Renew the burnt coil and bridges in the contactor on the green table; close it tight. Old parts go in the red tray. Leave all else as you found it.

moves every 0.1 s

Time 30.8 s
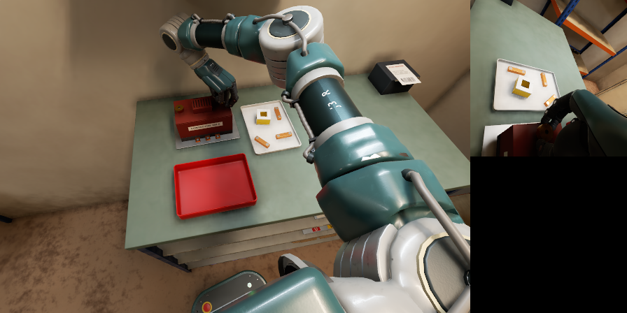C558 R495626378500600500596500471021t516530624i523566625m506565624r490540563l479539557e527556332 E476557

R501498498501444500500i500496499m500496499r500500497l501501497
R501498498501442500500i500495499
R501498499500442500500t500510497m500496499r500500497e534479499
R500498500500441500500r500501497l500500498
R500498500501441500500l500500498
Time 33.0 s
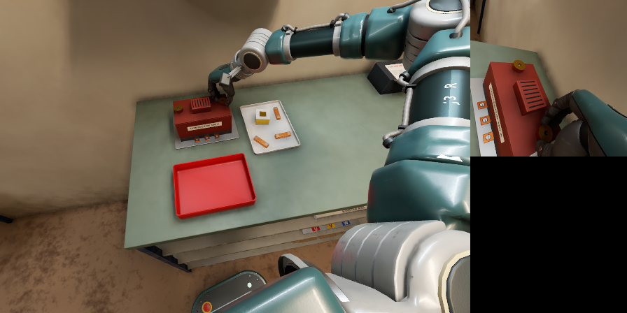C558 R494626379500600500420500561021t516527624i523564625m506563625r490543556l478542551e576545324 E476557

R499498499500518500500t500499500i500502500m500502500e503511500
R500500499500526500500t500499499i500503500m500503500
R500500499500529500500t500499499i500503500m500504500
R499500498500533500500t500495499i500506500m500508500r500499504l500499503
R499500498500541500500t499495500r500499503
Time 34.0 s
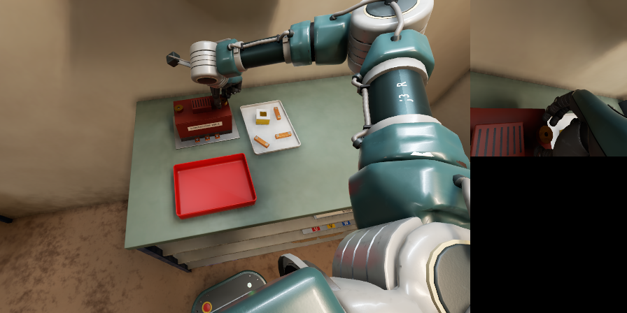C558 R494626379499600500538500593038t515520624i523573626m506573625r490541562l478540557e557549332 E476557

R500500497499560499500r500500502
R500501497499559499500r500500502l501500501e454516504
R500500497499559500500
R499500497499559500500e458512499
R500501497499559500500r500500501l500499501e457502497
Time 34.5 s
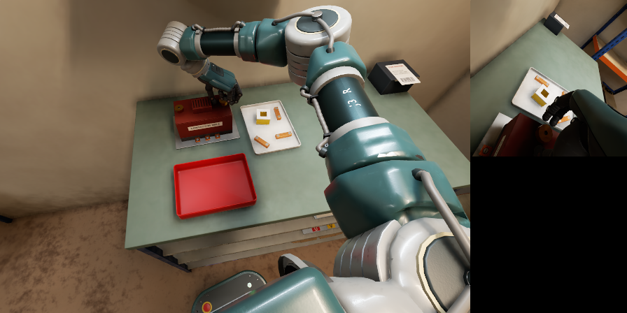C558 R495626379499600500600501498038t515520624i523574625m506573625r490541565l479540559e534556333 E476557

R499498498500554500500
R499497499500534500500
R501500498500513500500
hold
hold
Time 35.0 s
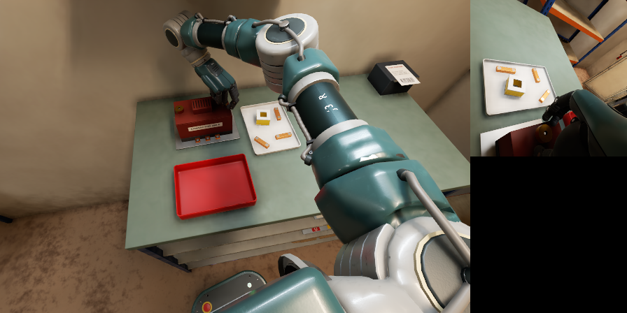C558 R495626378500600500585500448038t515520624i523574625m506573625r490541566l478539560e525559332 E476557

hold
hold
Rt500505500i500494500m500495500
R500500499500500499500t500510500i500489500m500490500
Rt500511500i500488500m500489500
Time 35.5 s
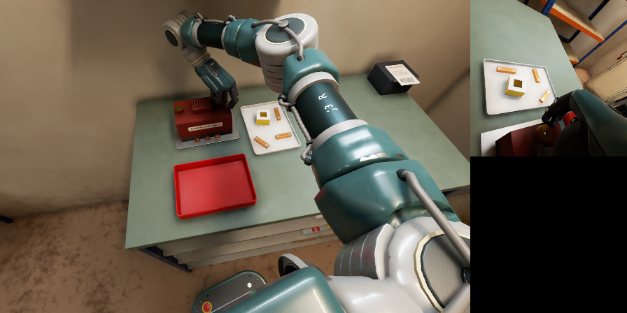C558 R495626379500600500586500448033t515522624i523571625m506571625r490541566l478539560e525559332 E476557

Rt500509500i500494500m500496500
Rt500497500i500499500m500496500
R500500498500496500500t500502499i500497499m500499499e497497500
R500500498500476500500t501507498i499495498m500497499r500500498l501501498
R499499499500454500500t501512497i499494498m500497498r500500497
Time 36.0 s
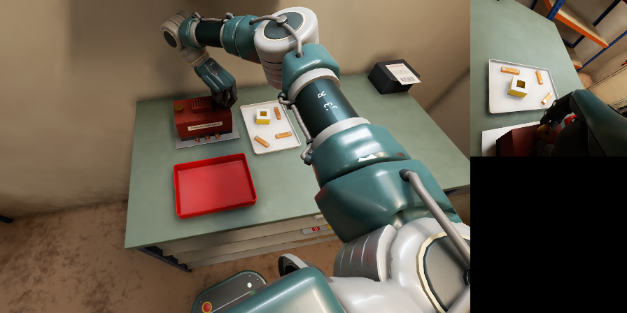C558 R495626379500600500589500454021t515527624i524564626m506563625r490541566l478539560e526556333 E476557

R500498499500444500500l501501497
R500498499500442500500i499493498m500496498r500500497e532478501
R500498500500442500500m500496499r500500497l501500498
R499498500500441500500l500500498e540481497
R499498500501442500500r500500497l500500498
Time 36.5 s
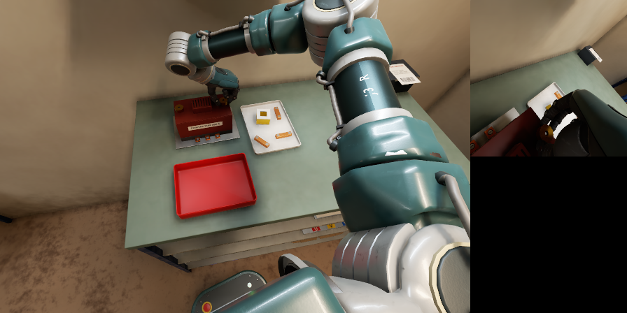C558 R495626379500600499579500561019t515528624i523563625m506562625r490541561l479540555e544545333 E476557

R499498499501442501500e545489493
R499498499500442501500t501511497r500501497l500501498
R498498499500442500500e551507488
R498498500500444500500
R499498500500447501500r500501498l500501498
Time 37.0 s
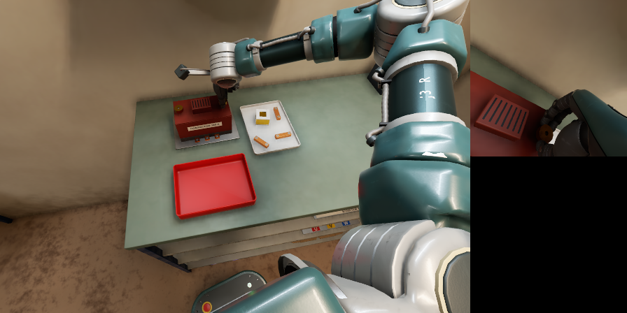C558 R494626379501600499485501599019t515528624i523563625m506562625r490541558l478541553e568545327 E476557

R499498500501455501500e523499490
R499498500501465501500
R498497500500471501500
R498497500499472501500
R498497500500479501500
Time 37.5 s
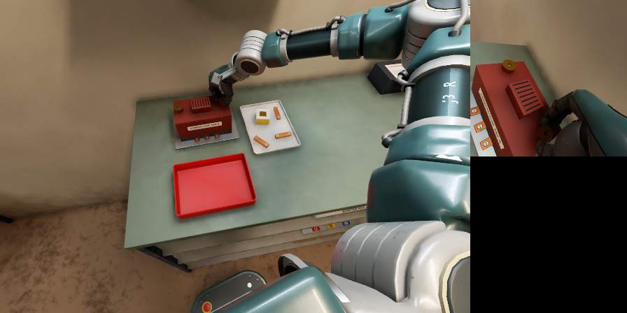C558 R494626379501600499431501572019t516528624i523563625m506561625r490542556l478542551e576544324 E476557

R498497500501490501500
hold
hold
Rt499508498i500496499m500499499r500501500
R498498499499502500500t500502500i500499500m500499500r500501500
R499498499499512499500t500499500i500501500m500501500r500499500e502507500
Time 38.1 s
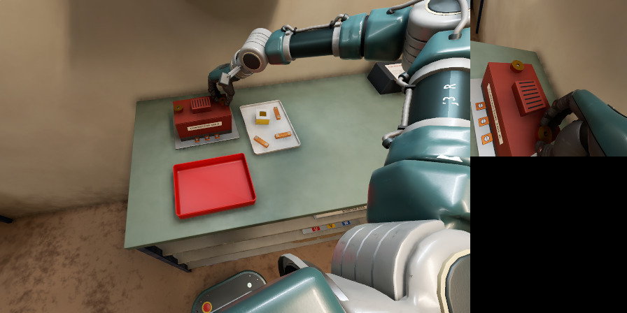C558 R493626379500600500421500562020t516526624i524562625m506561624r490543556l478542551e576545324 E476557

R499499498499523499500t500499500i500502500m500502500r500499500e503513500
R499500498500529500500t500499499i500503500m500503500
R499500498500532500500t501499499i500503500m500503500
R499500498500539499500t501495500i500507500m500508501r500500502l500499501
R499501498500547499500t500494500i500508500m500509500r500500504l500498504
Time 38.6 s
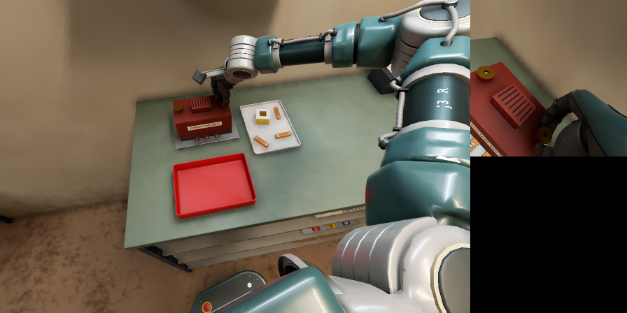C558 R494625379500600499464501593028t516523624i523567625m506565625r490542557l478542551e574549325 E476557

R499501498500553500500t499497500m500508500r500499503l500499503
R500500498500557499500m500504500r500499506l501499505e458505515
R501500498500558499500t499501500l501499504
R500500497500559499500r500500504l501499504e448507512
R500501497499559499500
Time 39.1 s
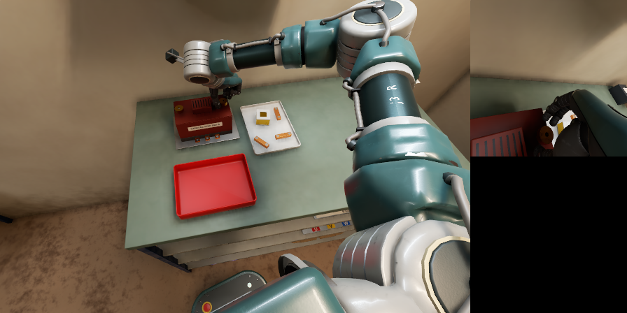C558 R494626379499600500561500580038t515520624i523573625m506573625r491540564l479539558e554553332 E476557

R500500497499559499500r499500502l500500502
R500501496499559499500e455516502
R500501496499559499500e454510500
R500500497499558499500e455499497
R500499498500557500500e458498496
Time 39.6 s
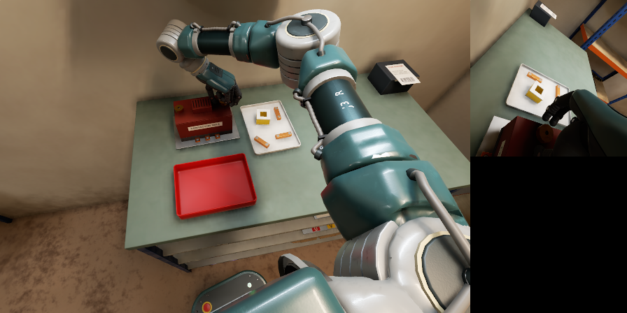C558 R495627378500600499599499484038t515520624i523573625m506573625r490540566l479539560e531557333 E476557

R499497499501541500500
R500499498500519500500
hold
hold
hold
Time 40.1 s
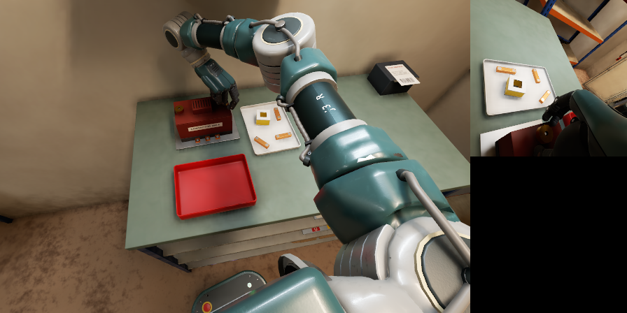C558 R495627379500600500586500449038t515520624i523573625m506573625r490540566l479539560e524558332 E476557

hold
Rt500503500i500497500m500497500
R500498499501499500500t500509500i500491500m500491500
Rt500511500i500488500m500489500
R500498498t500508500i500493500m500493500
Rt500503499i500499499m500499499l500500499
